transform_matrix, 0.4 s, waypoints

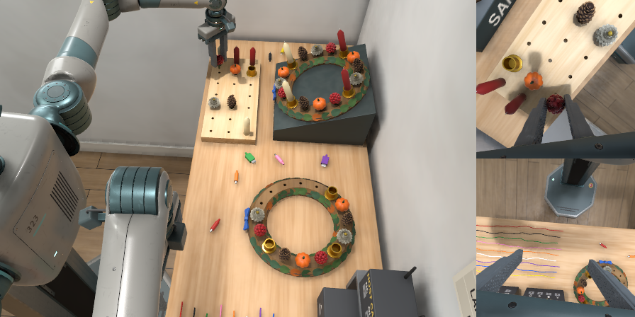R 412 -101 378, 0 0 -100, 0 100 0, 128. L 342 769 89, 0 0 -100, -64 -77 0, 35. Base. Camera 578 -341 1091, -9 57 -82, 99 14 -1
right matrix: -1.000 -0.001 -0.003 0.412 -0.001 1.000 -0.002 -0.101 0.003 -0.002 -1.000 0.378; gripper: 0.128
left matrix: 0.772 -0.635 0.002 0.342 -0.635 -0.772 -0.001 0.769 0.002 0.000 -1.000 0.089; gripper: 0.035
base: 0.000 0.000 0.000

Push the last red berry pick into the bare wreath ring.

right matrix: -1.000 -0.001 -0.003 0.412 -0.001 1.000 -0.001 -0.101 0.003 -0.001 -1.000 0.378
left matrix: 0.773 -0.634 -0.003 0.404 -0.634 -0.773 -0.002 0.696 -0.001 0.003 -1.000 0.208; gripper: 0.029
